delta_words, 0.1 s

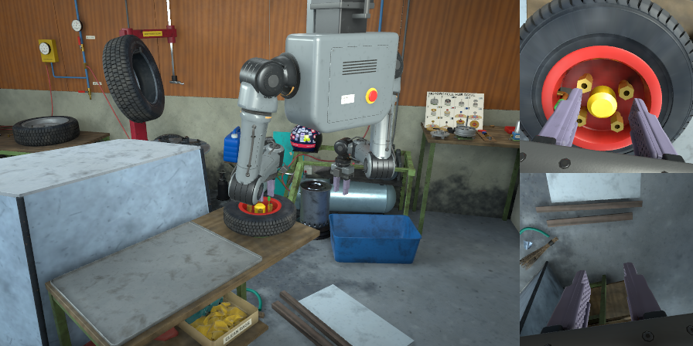R 363 725 1698, 0 100 1, 68 1 -74, 40. L 18 665 1510, 0 100 0, -67 0 -74, 56. Base. Camera 837, 0 35 94, 100 1 0

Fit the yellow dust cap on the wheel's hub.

R right 0 L right 10 up 5 near 9 tipaway 0 open 38 B500500500
